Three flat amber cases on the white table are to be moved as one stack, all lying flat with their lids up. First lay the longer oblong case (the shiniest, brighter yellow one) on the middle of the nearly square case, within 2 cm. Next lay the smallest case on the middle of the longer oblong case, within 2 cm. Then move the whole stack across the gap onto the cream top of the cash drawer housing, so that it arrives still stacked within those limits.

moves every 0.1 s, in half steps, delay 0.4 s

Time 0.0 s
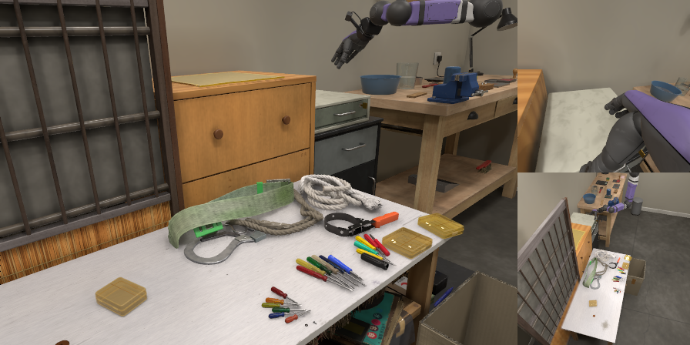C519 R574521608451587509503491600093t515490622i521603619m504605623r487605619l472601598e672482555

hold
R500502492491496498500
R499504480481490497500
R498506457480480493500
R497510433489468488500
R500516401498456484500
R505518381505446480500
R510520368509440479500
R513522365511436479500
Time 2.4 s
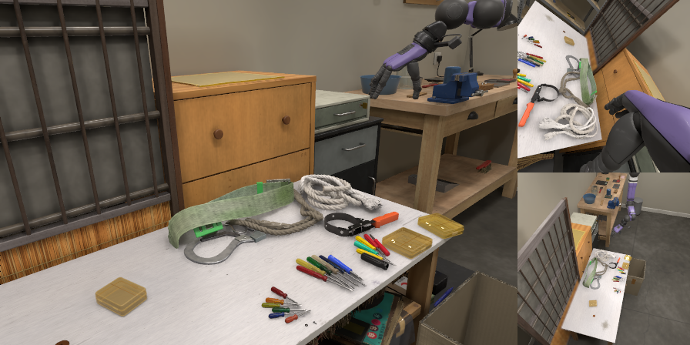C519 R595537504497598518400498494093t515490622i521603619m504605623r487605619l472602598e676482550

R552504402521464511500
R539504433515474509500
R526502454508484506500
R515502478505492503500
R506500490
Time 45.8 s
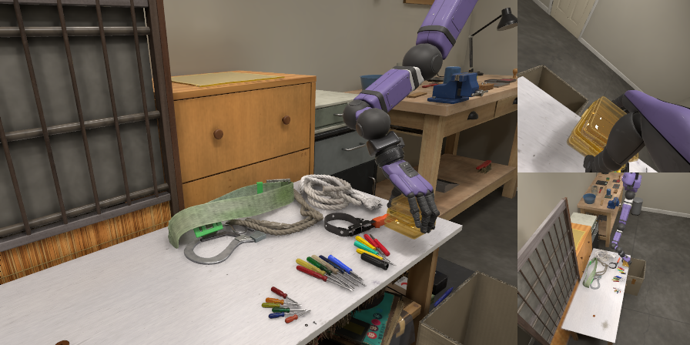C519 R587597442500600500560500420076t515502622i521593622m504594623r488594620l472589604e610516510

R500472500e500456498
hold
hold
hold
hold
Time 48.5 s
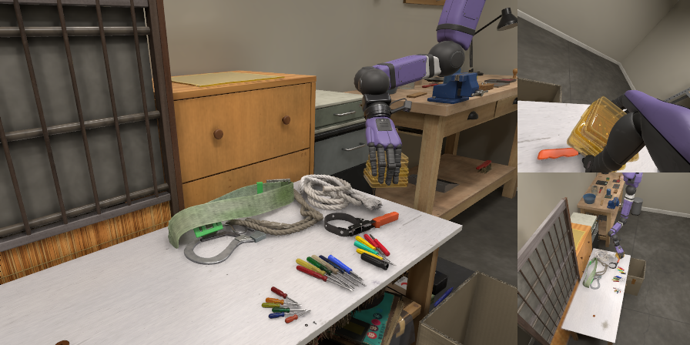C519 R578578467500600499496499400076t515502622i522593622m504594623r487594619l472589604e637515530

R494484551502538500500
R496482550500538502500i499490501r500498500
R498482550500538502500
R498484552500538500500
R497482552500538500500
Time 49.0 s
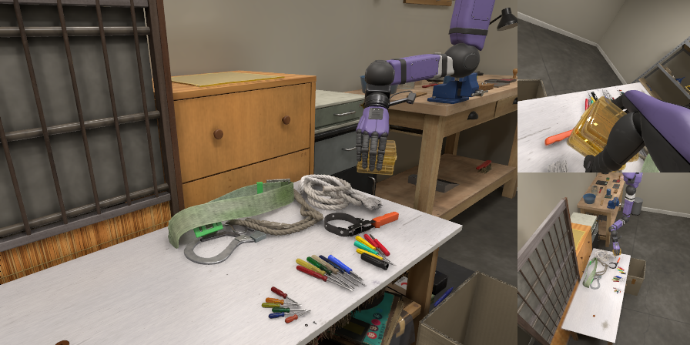C519 R576574479500600499464500407076t515502622i522593622m504594623r487594619l472589604e650517534

R498482552500538500500
R500482551500536500500
R503482553500536500500
R503482555502538500500
R505482554502538500500
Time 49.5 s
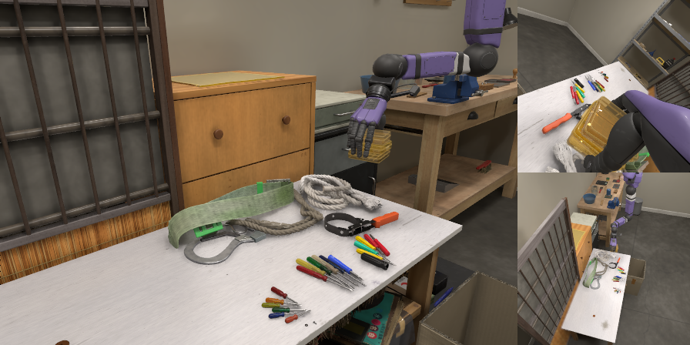C519 R575570492500600499435500424076t515502622i521593622m504594623r487594619l472589604e664517535

R503480555500538502500
R506480556500538502500
R508480558502536500500
R509480560502536500500
R507480562500538500500
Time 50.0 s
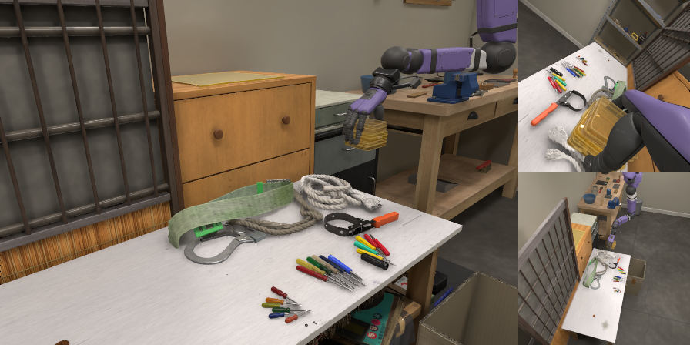C519 R576565505500600499414500449076t515502622i521593622m504594623r487594619l472589604e676515534

R512480563500538500500
R512478565500538500500
R513476569502536500500
R514476573502538500500
R515474577502538500500
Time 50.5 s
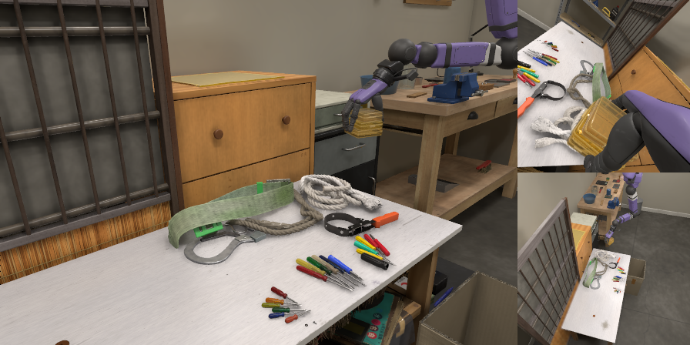C519 R577561520500600499402500479076t515502622i521593622m504594623r487594619l472589604e686512534

R516474582502538500500
R513474587502538500500t502524498i500491501m499494500r501497500
R507474593502538500500
R498474599500536500500
R488478602500534500500
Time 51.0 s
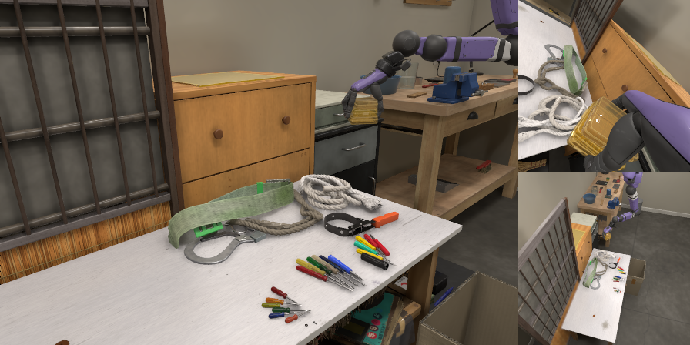C519 R581555537500600499401500512076t515502622i521593622m504594623r487594619l472589604e691509534

R480482604502534500500
R473488599502530500500
R469492598502528500500t500523499
R467494599502528500500
R463494600502528500500
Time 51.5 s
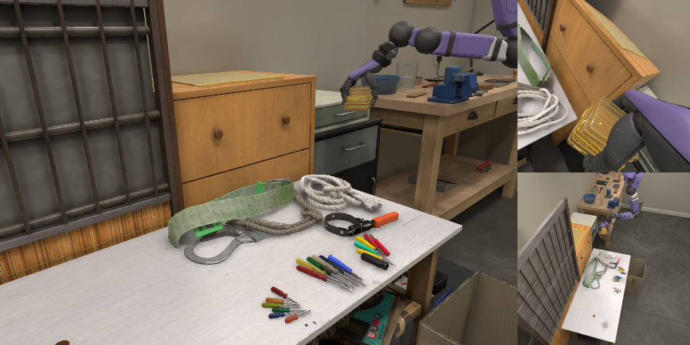C519 R582548560500600499410500543076t516502622i521594622m504594623r488594619l472589604e685511527

R463498600502526500500
R464500602502524500500
R466500603502524500500
R464498604502524500500
R466500603502524500500t499522499m501494500
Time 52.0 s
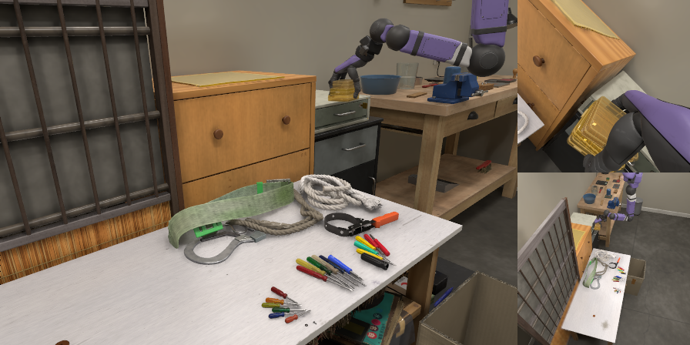C519 R574546584499600499424500565076t516502622i521594622m503594623r488594619l472589604e662517532

R468502603500524500500
R470502602500524500500
R472500602502524500500
R475500599502522500500
R478502592502520500500
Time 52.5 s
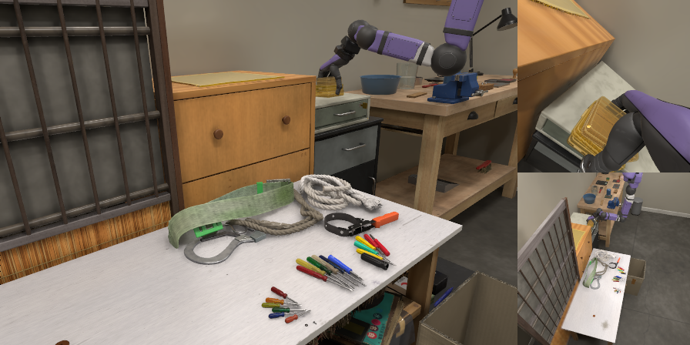C519 R565546609500600500439500579076t515502622i521594622m504594623r488594619l472589604e641516542

R481502583500518500500
R485502572500516500500t501523498
R488502561500514500500
R492500549502510500500
R494500534502508501500
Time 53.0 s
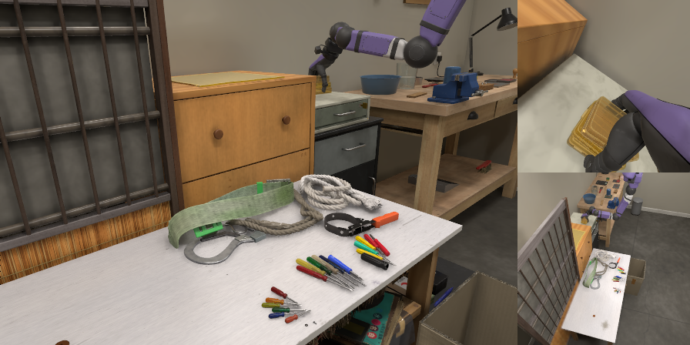C519 R559546635500600500456500590076t515502622i521594622m504594623r488594619l472589604e626510555

R496500526502506501500
hold
hold
hold
R500500500
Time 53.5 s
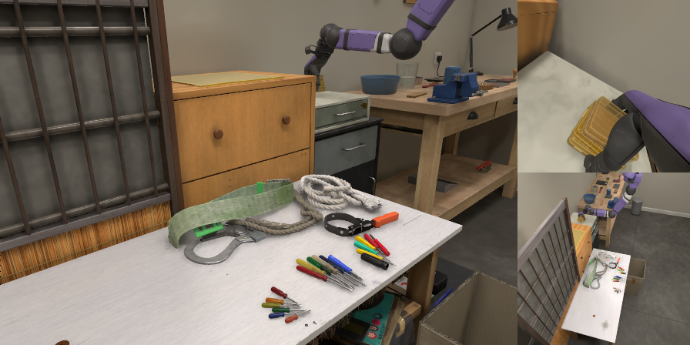C519 R556547649500600500466500594076t515502622i521594622m504594623r488594619l472589604e619505564

hold
R500502500
R500508500
R500512500
R500512500
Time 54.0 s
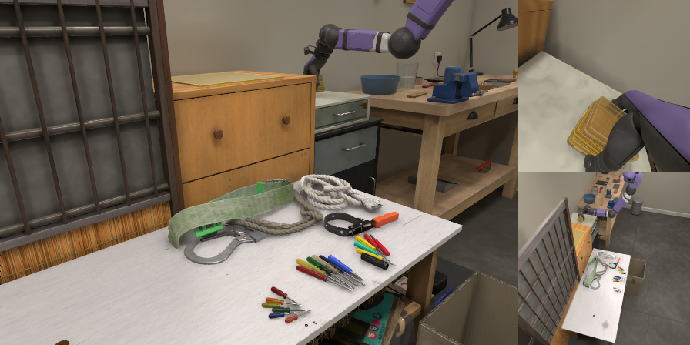C519 R555547651500600500467500594076t515502622i521594622m504594623r488594619l472589604e618504565

R500510500t501522499r499496501
R500512500
R500512500
R500512500t501523499r500498500
R500510502
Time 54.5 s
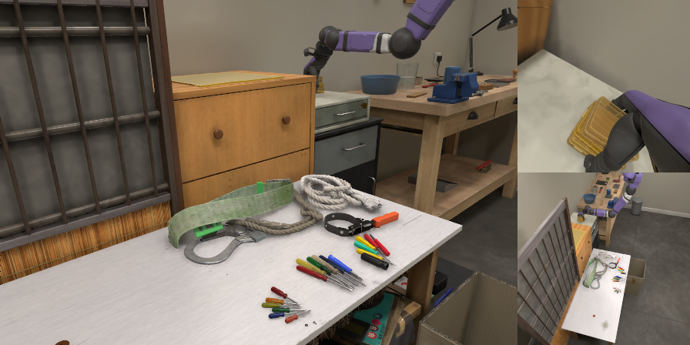C519 R555549651500600500467500594076t515502622i521594622m504594623r488594619l472589604e619504565

R500510502
R500512500
R501498498
hold
hold
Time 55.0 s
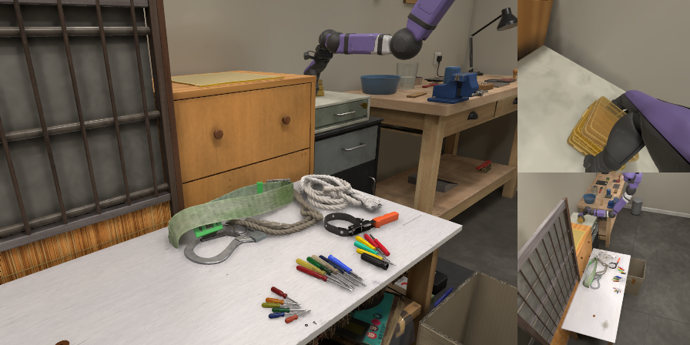C519 R555552651500600500467499594076t515502622i521594622m504594623r487594619l472589604e619505565

Rt500523499r501497501
hold
hold
Rt500515500i500494501m500496500r500498500
Rt500504500i500499500m500499500r500499500
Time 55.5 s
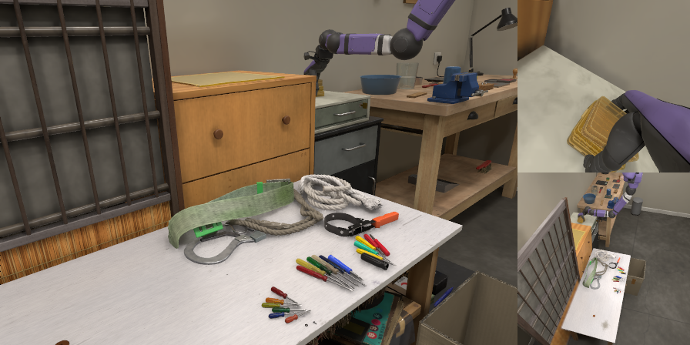C519 R555552651499600501467499594076t515502622i521594622m504594623r487594619l472589604e619505565

Rt500499500i500501500m500501500r500501500l500501500
Rt500498500i500502499m500503500r500503500l500502499
Rt500497500i500503499m500504500r500504500l500504499
Rt500494500i500505499m500506500r500506500l500506497
Rt500490500i500508498m500508500r500509500l500510495
Ri500506498m500507500l500508496
Rl500506497
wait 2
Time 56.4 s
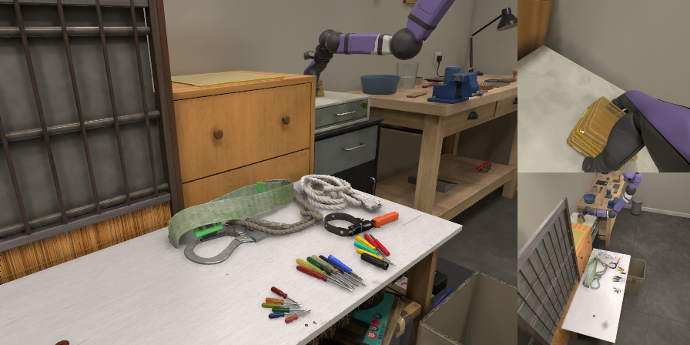C519 R555552651500600500467500594085t515498622i521598621m504598623r487598620l472593603e619505565

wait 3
R500498500
R500490500498500499500
R500476500
R499456502
R500440500
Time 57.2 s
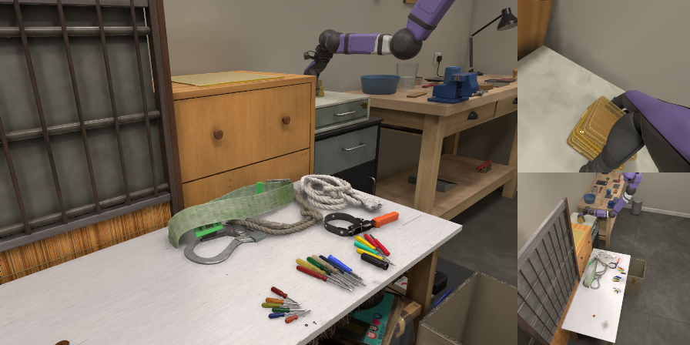C519 R555552651500600500467500594093t515489622i521604619m504605623r487605620l472602598e619505565

R502418501
R516416504
R551438514500502498500
R591472525500504498500
R613494530500506498500
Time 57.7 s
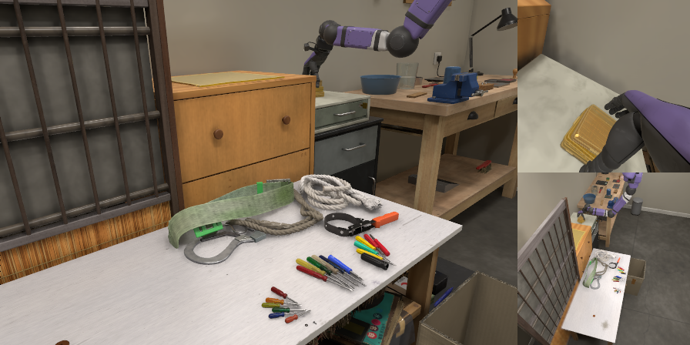C519 R555542651500600499467501594093t515490622i521604619m504605623r487605620l472602598e617503566

R617502531501508496500
R613502532501508496500
R606502529501506498500
R593504526500506498500
R573504521500506498500
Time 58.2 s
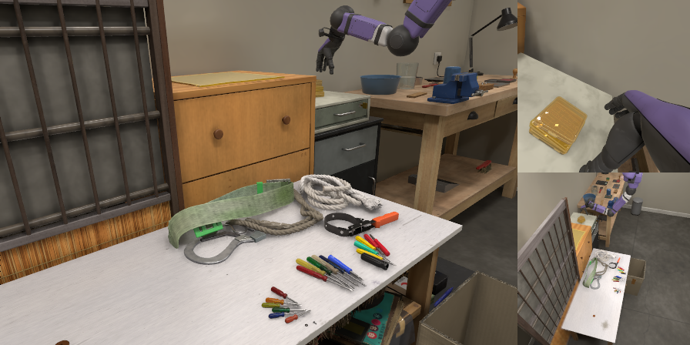C519 R573531656500600500470500595093t515490622i521604619m504605623r487605620l472602598e618502570

R551502516
R537502509
hold
R505500503
hold
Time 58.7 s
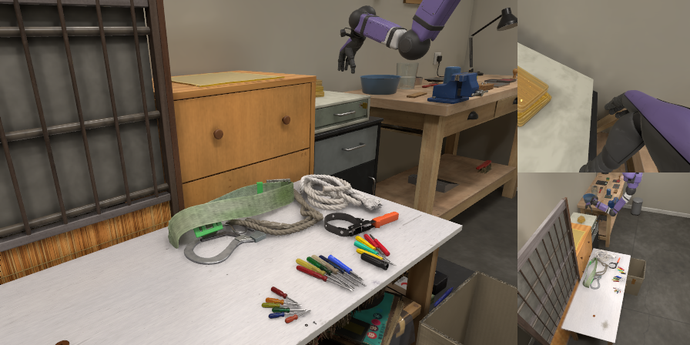C519 R596532662502600500475501597093t515490622i521604619m504605623r487605620l472602598e628506571

R500500500500502500500
hold
hold
hold
hold
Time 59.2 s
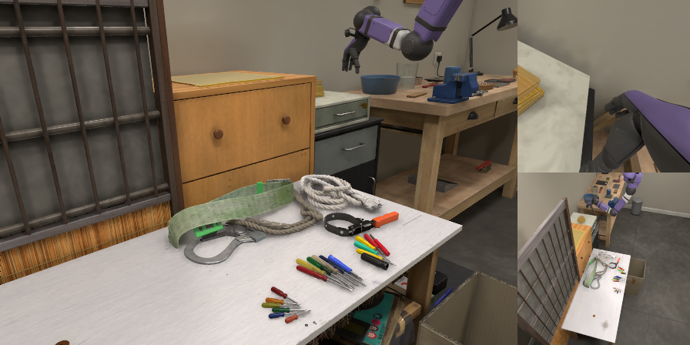C519 R600532663502600500476501597093t515490622i521604619m504605623r487605620l472602598e631506571

hold
hold
hold
hold
hold
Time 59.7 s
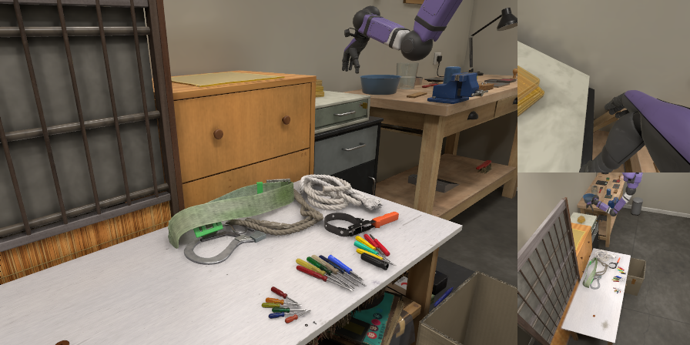C519 R600532663502600500476501597093t515490622i521604619m504605623r487605620l472602598e630506571

hold
hold
hold
hold
hold
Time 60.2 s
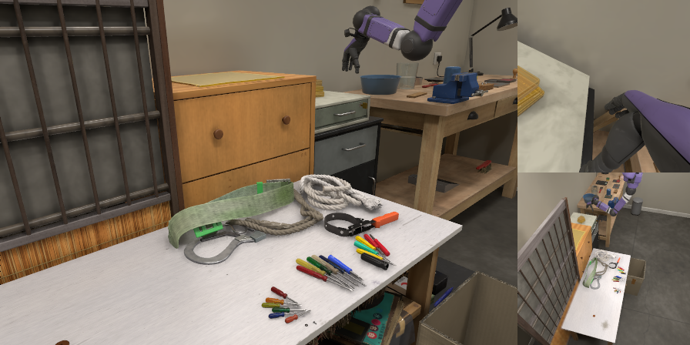C519 R600532663502600500476501597093t515490622i521604619m504605623r487605620l472602598e630506571

done
